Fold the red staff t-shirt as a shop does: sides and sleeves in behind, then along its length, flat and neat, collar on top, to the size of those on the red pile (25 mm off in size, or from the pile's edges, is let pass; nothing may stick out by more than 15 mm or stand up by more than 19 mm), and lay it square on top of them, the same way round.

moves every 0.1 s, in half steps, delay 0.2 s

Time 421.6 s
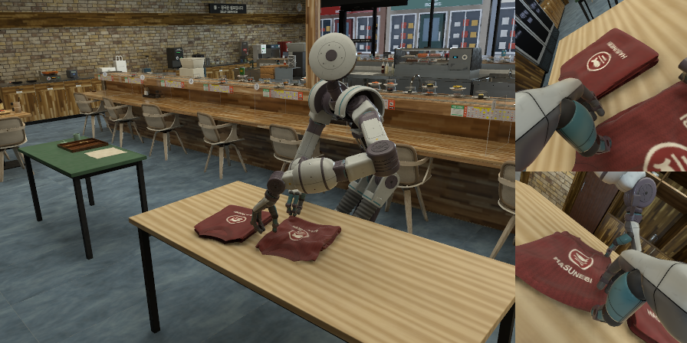C517 R538712748487597478450474417036t522530653i529586655m506586655e552704890 L503712703518598490584479449046t521475653i529409655m506409655e619622666

R500522500e499500510 L502524499
R500522500 L499522498
R500520500 L499520498
R500516500 L500516500
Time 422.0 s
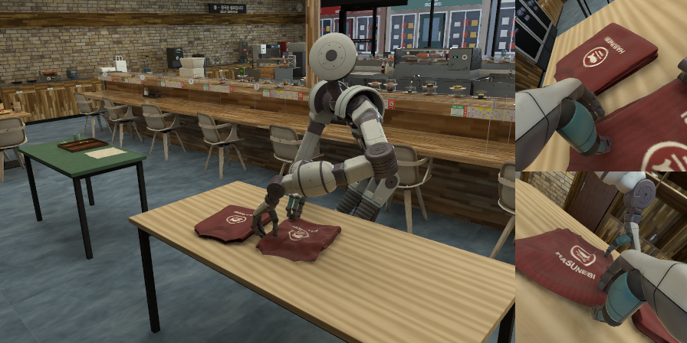C517 R538716748487597478450474417036t522530653i529586655m506586655e553705892 L503716703518598490584479449046t521475653i529409655m506409655e618624666

R500512500 L501512502
R500508500 L500510500
R500506500 L500506500
hold
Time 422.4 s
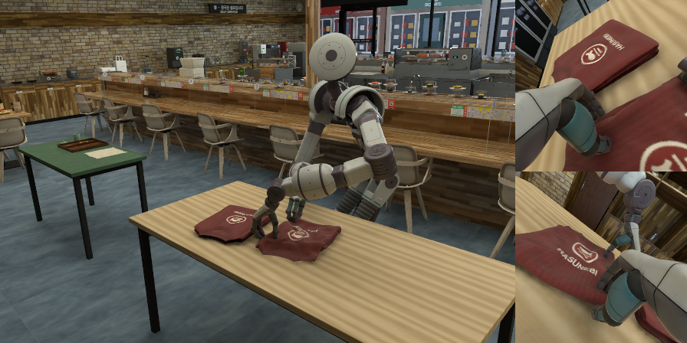C517 R538719748487597478450474417036t522530653i529586655m506586655e554705893 L503719703518598490584480449046t521475653i530410655m506409655e618625667

Lt500501500i501499500
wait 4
Rt499500500 L503504501499500498500i500498500
Lt501500500
hold
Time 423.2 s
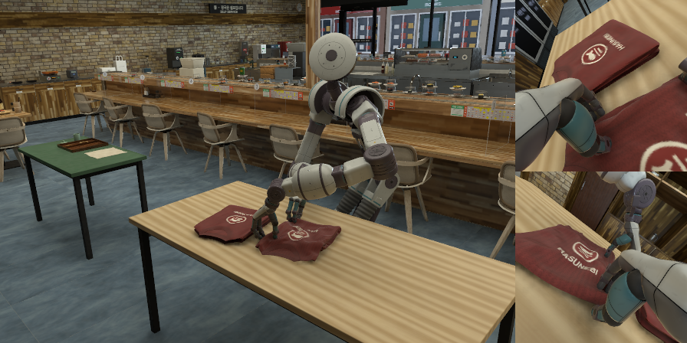C517 R538719748487597478450474417036t522530653i529586655m506586655e554705893 L503719703517598490584480449046t521475653i530409654m506409655e618625667

L500504500i500499501
hold
Rm499499500
hold
Rt500502500i500496500m500498500 Lt500498500i500502500m500502500
R499500498502500499500t500505500i500494500m501495500 L502506499t499495500i500505500m500505500
R498500497i500493500m501495500 L503506498499500498500i500506500m500505500
R497500495t500504500i500493500m500495500 L506506498498500497500t500496500i500505500m500505500
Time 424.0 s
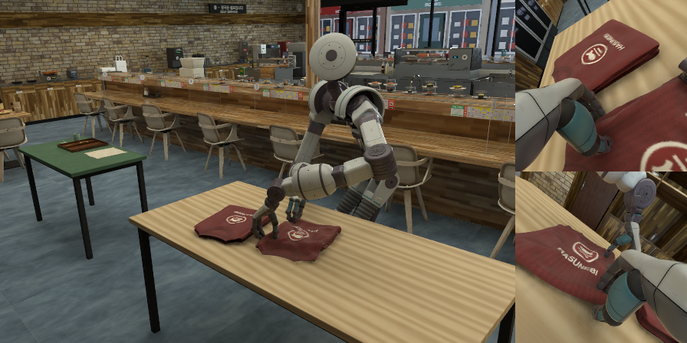C517 R538719748487597478450475417031t521532653i529583655m506584655e554705892 L503719703518598490584480449042t522474653i530411655m506411655e618625667

R497502495498500501500t500504500i500493500m500495500 L508506497497500495500t500496500i500505500m500505500
R498500497497500502500t500504500i500493499m500495500 L507506496497500495500t500496500i500505500m500505500
R498500497497500502500t500504500i500493499m500495500 L505506497497500495500t500496500i500505500m500505500
R498500497497500502500t500504500i500493500m500494500 L505504497497500495500t500496500i500505500m500505500
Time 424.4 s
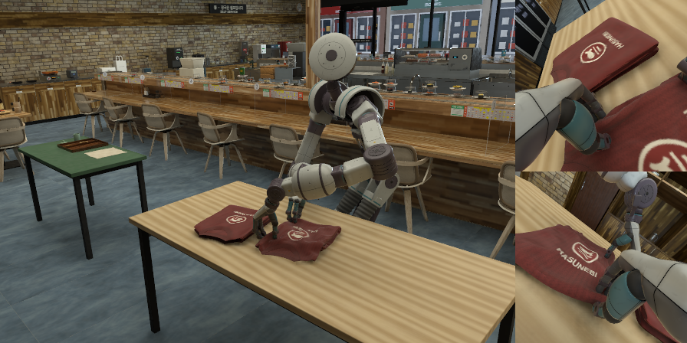C517 R538719747486596477450474417019t522537653i529575655m506578655e554705892 L504719702520597488583477450030t522469653i530418655m506418655e618625667

R498502497495500503500t500504500m500494500 L505504497496500493500t500496500i500505500m500506500
R498502497495500503500t500505500i500494500m500494500 L505504497495500492500t500495500i500505500m500506500
R499502498495500503500t500505500i500493499m500494499 L505504497495500492500t499495500i500505500m500506500
R499502498493500504500t500506500i500492499m500493499 L505504497495500492500t499495500i500505500m500506500
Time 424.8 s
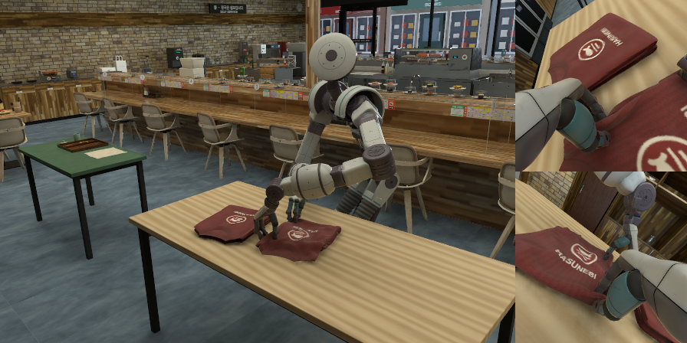C517 R537719746484595474451469418007t522542654i530568655m506571655e555705893 L505719702525596485582471451018t522464653i530426655m506425655e616625667

R501502497493500504500t500507500m500494500 L505504497493500490500t499495500i500505500m500506499
R499502498495500503500t500508499m500494500 L503504498492502488500t500494500i500505500m500506499
R498502497497500502500t500503499i500497499m500493499 L503504498491502487500t500493500i500505500m500506500
Rt501520494i499486495m500493496 Lt500492499i500506500m500506500
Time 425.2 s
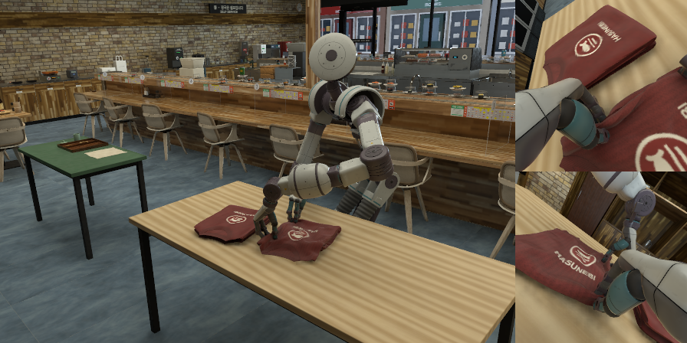C517 R537719745482594470452465420002t521543655i530565656m506566656e557706895 L506719701530594482580465452010t522460654i530430655m506430655e613626667

Rt503534487i499478491m501490494 Lt500497499i500506500m500507499
R500500500t505543481i498472487m501487492 Lt500493498i500503499m500503498
Lt501478493i499512495m501507496
Rm502487493 Lt503464487i499520490m501511494
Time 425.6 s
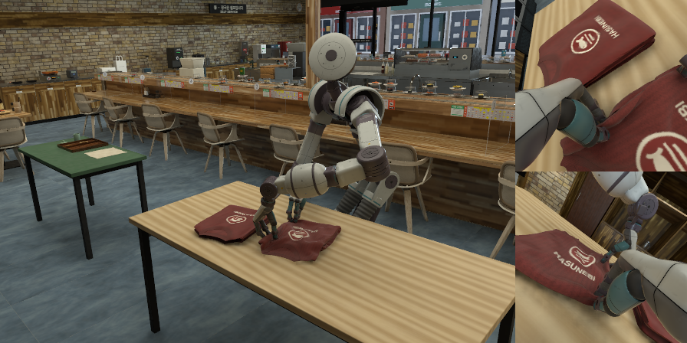C517 R537719745481593470452464420000t521543655i530562655m504563655e557706895 L506720701534592479579461452006t522461655i530435655m505434655e611627668

Rt506543481 Lt505455481i499524487m501514493
hold
hold
hold
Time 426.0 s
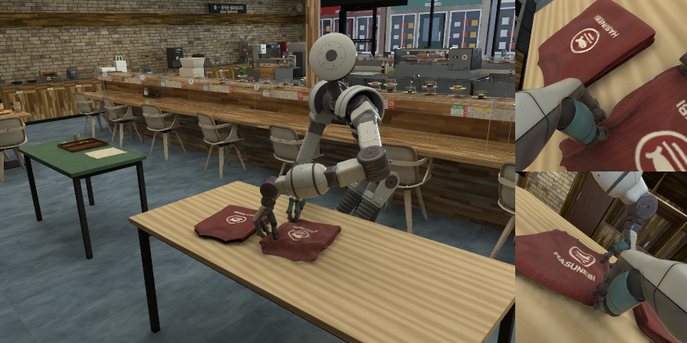C517 R537719745481593470452464420000t521544654i531562655m506563655e557706895 L506720701534592479578460452003t522457654i530433655m504434655e611627668

hold
Li499527487
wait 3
R500500500 L499500498
R500496500 L499496498
R500492500 L500490500501500502500
R500488500 L500486500502500503500
R498484501 L500484500502498503500
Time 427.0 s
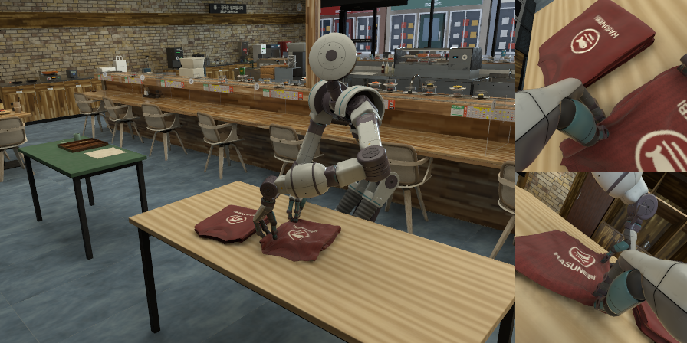C517 R537718745481593470452464420000t520545654i531562655m506563655e557706895 L506718701533592479579461452002t522456654i529433655m504435655e612627668

R498482501 L500482500502498503500m503514493
R498482501e490496499 L498482501502500503500
R499482503e490496499 L498480501503500505500
R499482503e492496498 L498480501503500505500
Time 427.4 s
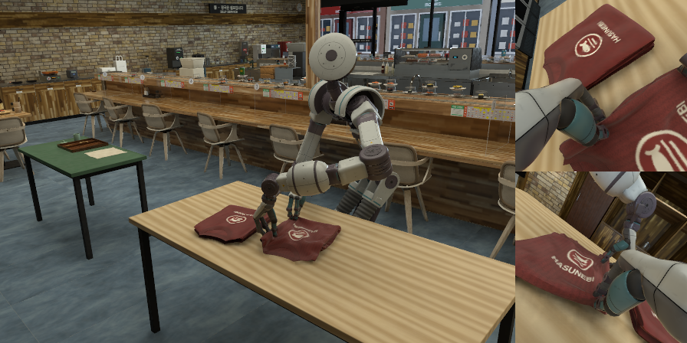C517 R537714745481593470452464420000t520545654i531561655m506563654e556705894 L506715701531593481580463452002t522456654i529433655m507434655e614625667

R499482503e494498499 L497480499503500505500m499515492
R497482502e492498498 L497482499503500505500
R497484502 L497482502504500507500
R497484502 L497484502
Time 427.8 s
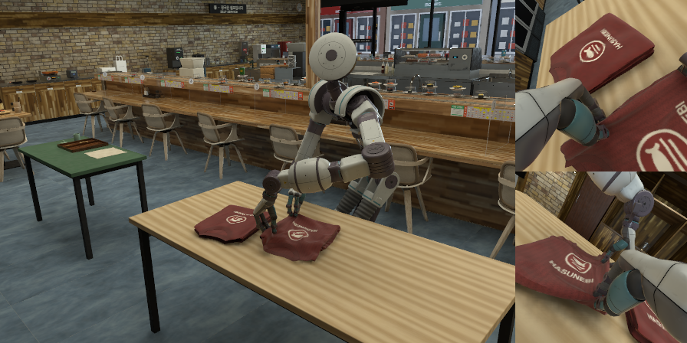C517 R537710746481593470452464420000t520545654i531561655m506563654e554705894 L506711701528595483581468451002t522456654i529433655m506434655e616623666

R497486502 L497486502503500505500
R497490502 L497490502
R497492502 L498492501502500503500
hold
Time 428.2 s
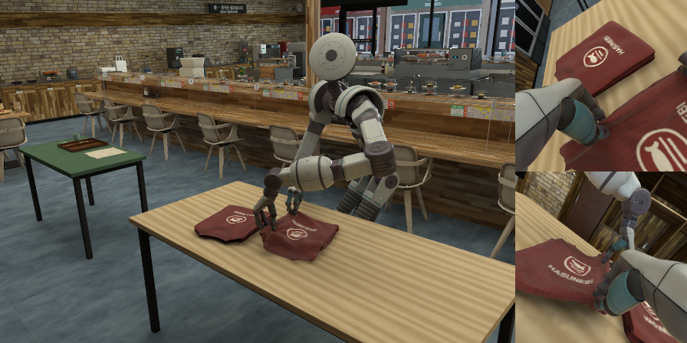C517 R536707746481593470452464420000t520545654i531561655m506563654e553704893 L505708702524596485582471450002t522456654i529433655m505435655e618621666

hold
hold
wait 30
R498498501 L498496501
R497494502 L495494503
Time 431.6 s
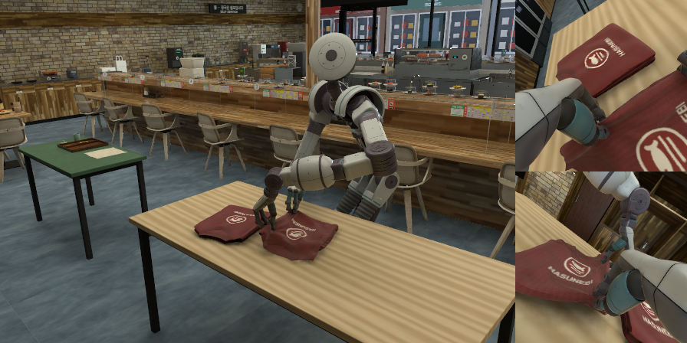C517 R536707747481593470452464420000t520545654i531562655m506563654e553704893 L505707702523596486582473450002t522456654i529433655m505435655e618621666

R493490504 L492490503499500498500
R492488505 L491488504e486496500
R488486508 L487486506
R487484509 L485484510499500498500
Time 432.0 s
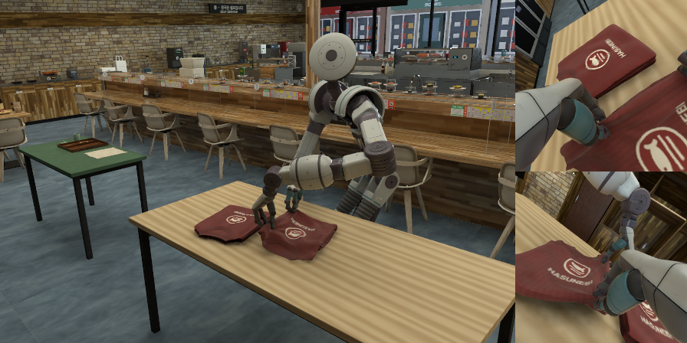C517 R534705747481593470452464420000t520545654i531562655m506563654e551704893 L503705702524596485582472450002t522456654i529433655m505435655e616621666

R482482509 L483484511
R479482511 L479482511499500498500
R477484513 L477484513498500497500
R477486513e478488514 L475486514
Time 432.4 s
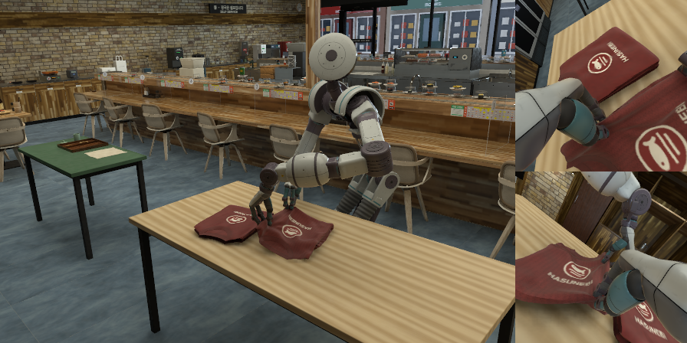C517 R531702749481593470452464420000t520545654i531562655m506563654e548702894 L500702705525596485582471451002t522456654i529433655m505435655e613621666

R477490513e478486514 L475488514499500498500
R475490514e482488516 L475488514499500498500
R474490515e482490516 L474492515
R474490515 L472492516499500498500
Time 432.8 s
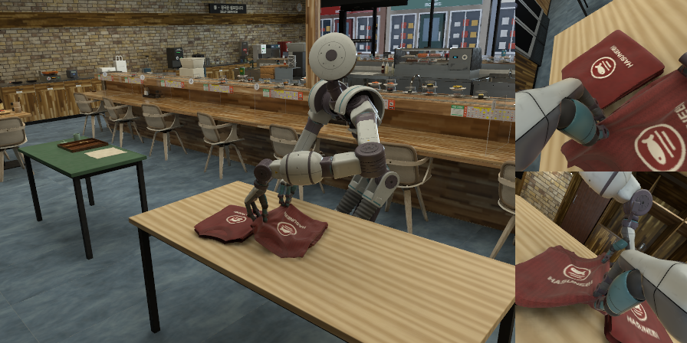C517 R526699752481593470452464420000t520545654i531562655m506563654e544700897 L495699707527595484581469451002t522456654i529433655m505435655e607623667

R474494515 L474492515498500497500
R472494516 L472492516
R472494516 L472496516499500498500
R472496516 L472498516499500498500
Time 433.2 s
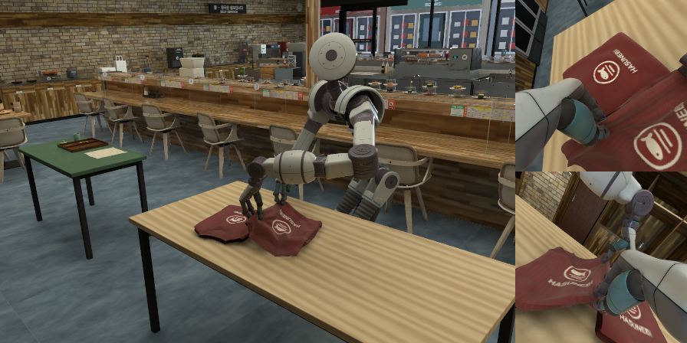C517 R520697755481593470452464420000t520545654i531562655m506563654e541698901 L489697711529594483581467451002t522456654i529433655m505435655e600625669

R472500516 L474498515
R474500515 L474498515497500499500
R474498515 L473500513
R474500515 L472500516499500498500
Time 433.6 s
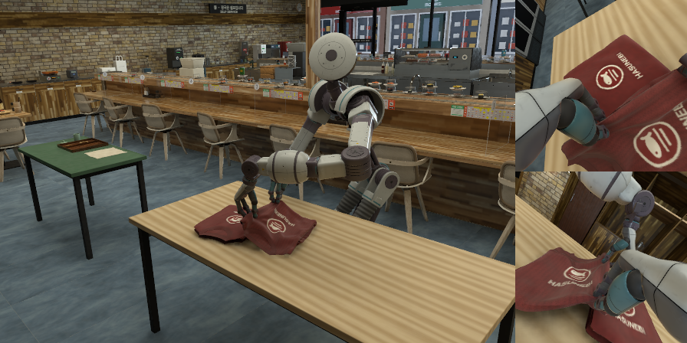C517 R514697758481593470452464420000t520545654i531562655m506563654e538696904 L483697714530594482580465452002t522456654i529433655m505435655e593627671

R472500516 L472500516
R474500515 L472500516499500498500
R475500516e484486523 L474500515
R475500516 L474500515
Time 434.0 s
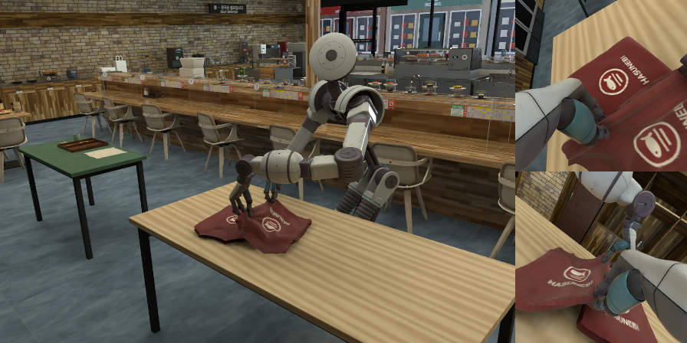C517 R509697762481593470452465420000t520545654i531562655m506563654e536693908 L477697717531593482580464452002t522456654i529433655m505435655e586629674

R475500514 L475500514499500498500
R479498511 L477500513e473498510
R483500511 L482500509
R487500509 L486498507
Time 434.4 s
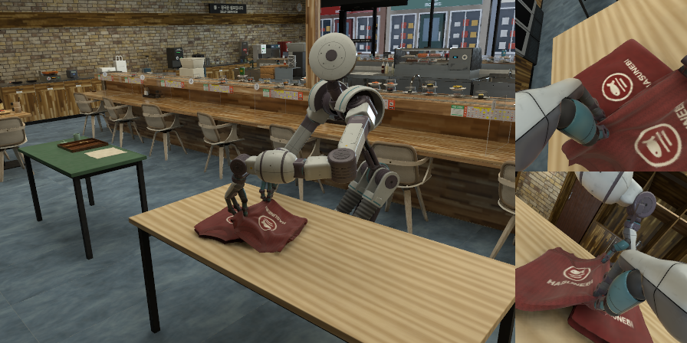C517 R503697765481593470452464420000t520545654i531562655m506563654e533691912 L472697720532593481580463452002t522456654i529433655m505435655e580630677

R490500507 L490500507
R492498505 L492500505
hold
hold
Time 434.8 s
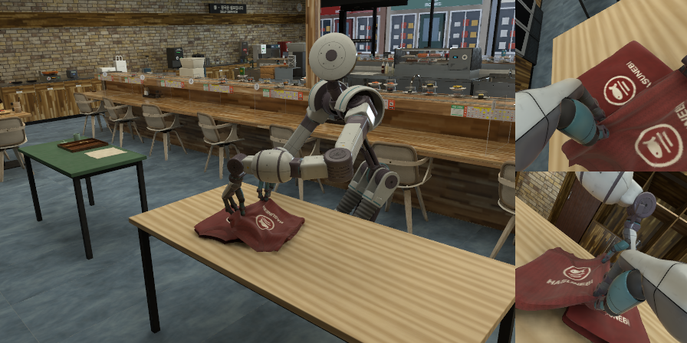C517 R501697766481593470452464420000t520545654i531562655m506563654e532690914 L470697721532593481580463452002t522456654i529433655m505435655e578630678

hold
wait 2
R502500499
hold
L500500500499500498500
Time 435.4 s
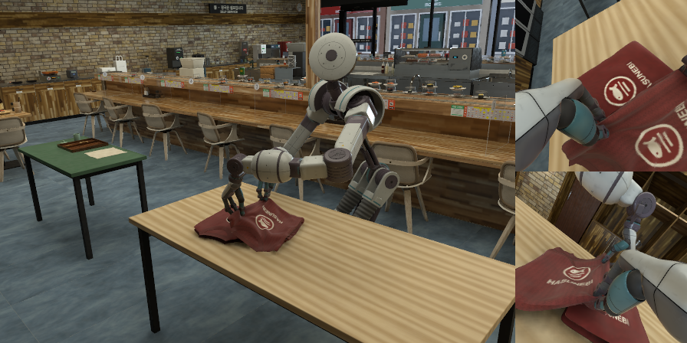C517 R501697766481593470452464420000t520545654i531562655m506563654e532690914 L470697722532593481580463452002t522456654i529433655m505435655e578630678

hold
hold
hold
hold
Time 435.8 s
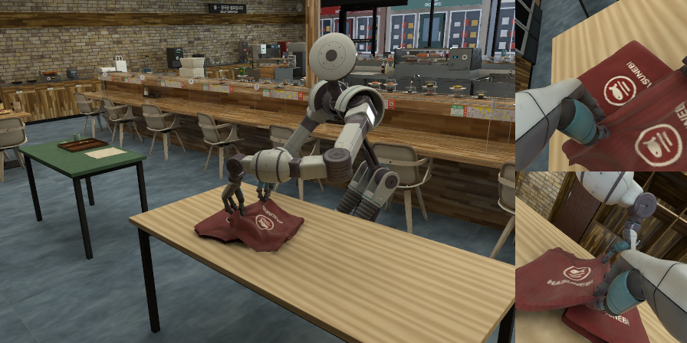C517 R501697766481593470452464420000t520545654i531562655m506563654e532690913 L470697722533593481579462452002t522456654i529433655m505435655e577630678

hold
R497500502 L497498502
R493500504 L492500503
R490500507 L489500505
R487500506 L487500506
R484500508 L482500509
R480500510 L480502510499500498500
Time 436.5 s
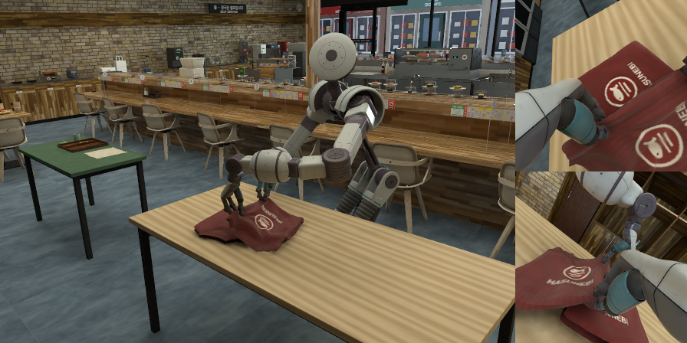C517 R500697767481593470452464420000t520545654i531562655m506563655e532689915 L468697722533593481579462452002t522456654i529433655m505435655e575631679

R475502514 L477502513
R474502515 L474502515499500498500
R474502515 L472502516497502499500
R474502515 L472502516497502499500
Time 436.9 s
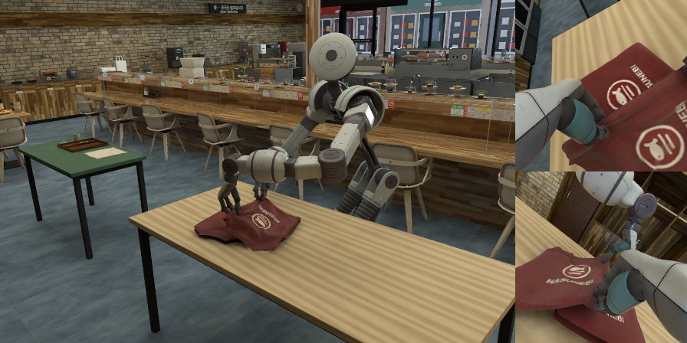C517 R495697769481594470452465420000t520545654i531562655m506563654e530687917 L464698725533592481579461453002t522456654i529433655m505435655e570632682

R474504515 L472502516499500498500
R474502515 L473502513
R474502515 L473502513499500498500
R474504515e489484519 L474502515497500499500
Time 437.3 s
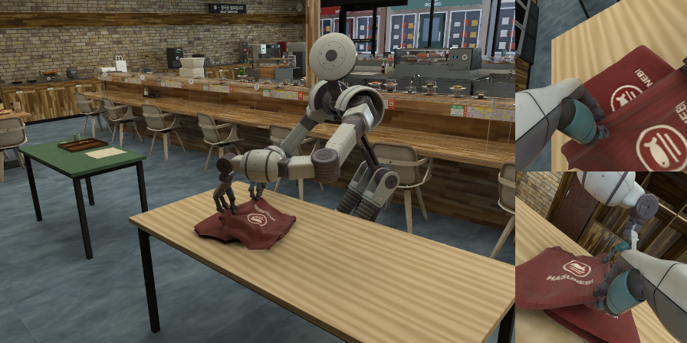C517 R489698772481593470452465420000t520545654i531562655m506563654e528685920 L458698728535591479578460453002t522456654i529433655m505435655e563633687

R474504515 L472504516
R474504515 L472504516
R475506516 L472504516499500498500
R475506516 L474504515
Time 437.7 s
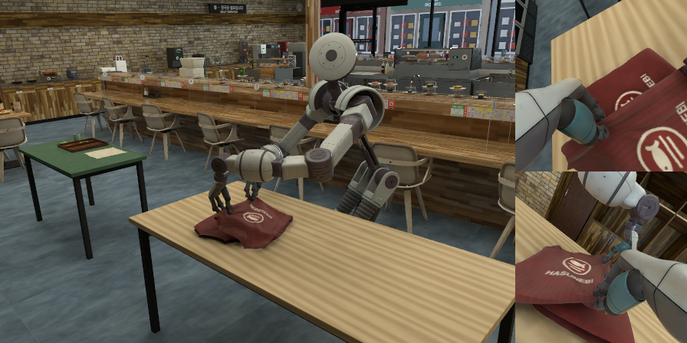C517 R484698775481593470452464420000t520545654i531562655m506563654e526682924 L452699731535591478578459453002t522456654i529433655m505435655e557633691

R474504515 L472506516
R474504515 L474508515499500498500
R475506514 L477506515e473494520
R480506513 L479504511
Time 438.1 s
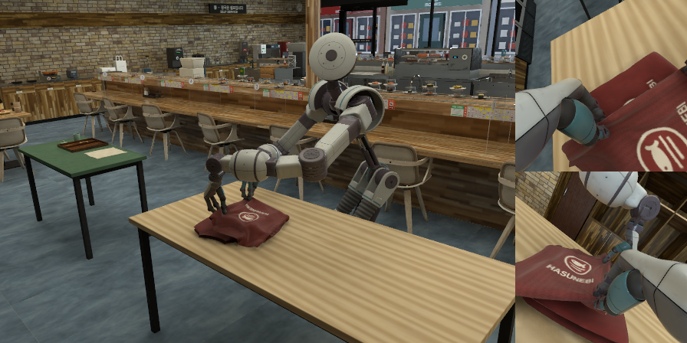C517 R478699778481593470452464420000t520545654i531562655m506563654e525679927 L447700734537590478577457453002t522456654i529433655m505435655e551634696

R485504510 L482504509498500501500
R488504508 L486504507
R490504507 L490502507
R493502504 L493500504500500500500
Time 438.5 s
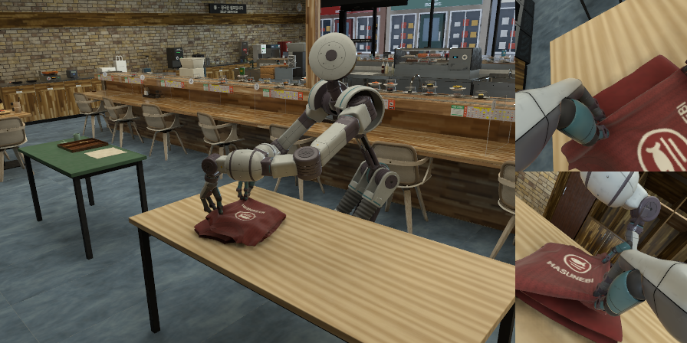C517 R474700781481593470452464420000t520545654i531562655m506563654e524678929 L442701737537590477577456454002t522456654i529433655m505435655e547633699

R497500502 L497500502
R498500501
hold
hold
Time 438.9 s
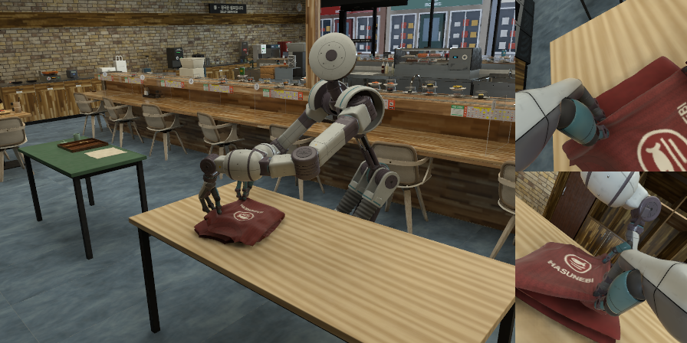C517 R473701781481593470452464420000t520545654i531562655m506563654e524677929 L441702737537590477577456454002t522456654i529433655m505435655e547633700

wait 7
R498500501 L497500502499500498500
R495500503 L492500503
R490502507 L487502506
R487502509 L487504509499500498500
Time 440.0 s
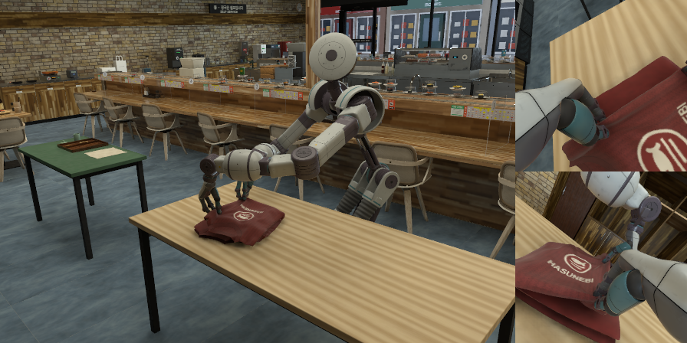C517 R473701782481593470452464420000t520545654i531562655m506563654e524677929 L441702738538590477577456454002t522457654i529433655m505435655e546633701

R487504509 L485504510
R485504510 L483504511499500498500
R485506510 L484506508499500498500
R485506510 L483506511498500497500
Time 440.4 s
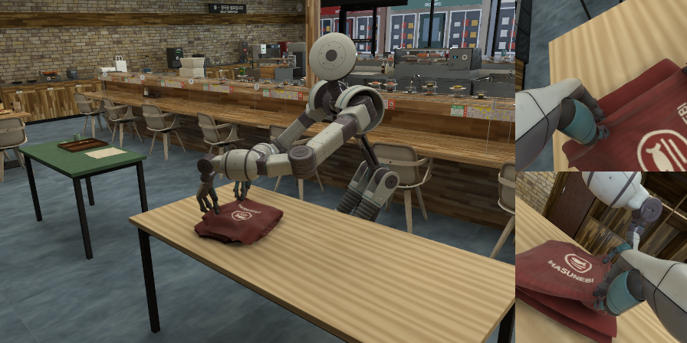C517 R470702783481593470452464420000t520545654i531562655m506563654e524676931 L438702739539589477576455454002t522457654i529433655m505435655e542633705

R485506510 L482506509
R485506510 L483506511
R485508510 L485506510497500499500
R487510509 L484508508496500498500
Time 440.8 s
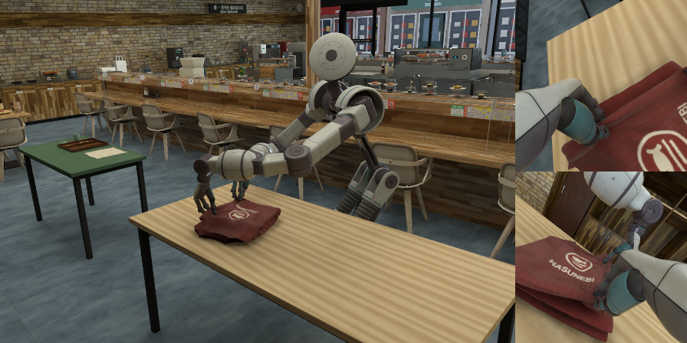C517 R466703785481593470452464420000t520545654i531562655m506563654e523674932 L434704742541588476576453454002t522457654i529433655m505435655e538633709

R488508508 L484508508498500497500
R488508508 L487508509
R492506505 L490506507499500498500
R495506503 L493506504
